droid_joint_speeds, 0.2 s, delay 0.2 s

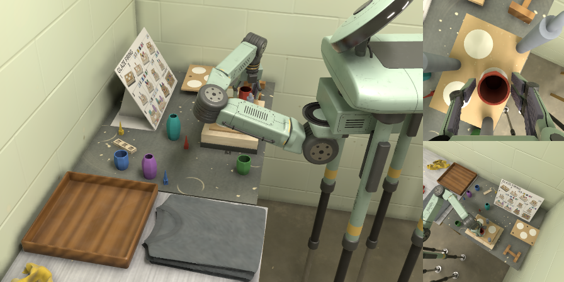R joints 6 105 74 117 79 87 -44, 394 -436 175, 4 -24 -97, -99 -15 0, 69. Torso joints 620. Base. Camera 686 1216 1158, -8 -80 -59, -100 8 3

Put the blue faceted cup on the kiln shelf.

[0.00, 0.08, -0.12, -0.09, -0.13, 0.08, 0.05, 0.42, 0.000, 0.000, 0.000, 0.00]
